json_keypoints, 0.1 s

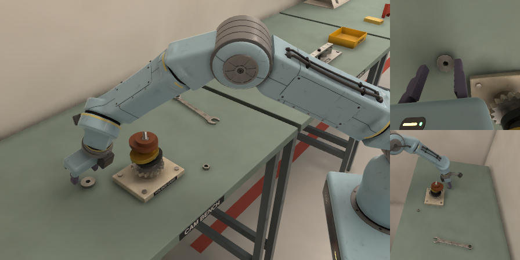R 759 1 40, 35 -20 -91, -47 -88 2, 50. Camera 394 638 639, 14 -80 -58, -99 -17 0
{"arm": {"points": [717.2, 25.1, 149.4, 775.7, 31.4, 39.1, 742.7, -30.1, 40.2]}}

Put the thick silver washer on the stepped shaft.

{"arm": {"points": [716.5, 24.0, 147.8, 775.7, 31.4, 38.0, 743.1, -30.2, 38.4]}}
